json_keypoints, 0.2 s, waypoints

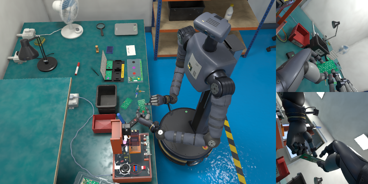R 419 -7 161, 97 -23 -7, 17 50 85, 3, tips 15 34 124, 17 60 126, 7 45 64, -10 42 57, -22 41 52. L 454 12 145, -27 -96 1, -95 27 13, 19, tips 15 -22 124, 15 -69 125, 7 -44 64, -10 -42 57, -22 -41 52. Base. Camera 758 838 1542, -19 -56 -81, -95 32 0
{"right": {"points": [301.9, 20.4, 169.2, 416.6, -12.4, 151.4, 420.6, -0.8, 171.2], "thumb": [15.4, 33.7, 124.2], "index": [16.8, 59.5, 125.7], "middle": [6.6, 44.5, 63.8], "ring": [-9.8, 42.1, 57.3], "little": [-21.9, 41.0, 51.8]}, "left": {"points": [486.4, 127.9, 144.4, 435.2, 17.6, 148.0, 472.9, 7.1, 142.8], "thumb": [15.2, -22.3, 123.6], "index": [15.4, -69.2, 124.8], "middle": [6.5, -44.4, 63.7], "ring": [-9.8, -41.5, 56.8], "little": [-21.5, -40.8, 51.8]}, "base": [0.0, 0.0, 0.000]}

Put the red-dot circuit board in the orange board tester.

{"right": {"points": [273.8, 27.7, 172.0, 385.9, -12.5, 141.7, 395.1, 13.7, 186.4], "thumb": [15.0, 12.3, 124.2], "index": [15.2, 81.0, 125.3], "middle": [6.6, 43.8, 69.4], "ring": [-9.8, 41.1, 61.9], "little": [-21.4, 40.0, 56.0]}, "left": {"points": [486.2, 129.4, 146.0, 442.0, 17.2, 148.1, 465.7, 10.5, 144.8], "thumb": [15.5, -30.3, 121.9], "index": [16.2, -61.7, 123.0], "middle": [6.6, -44.8, 63.2], "ring": [-9.8, -41.6, 56.8], "little": [-21.3, -41.2, 51.4]}}
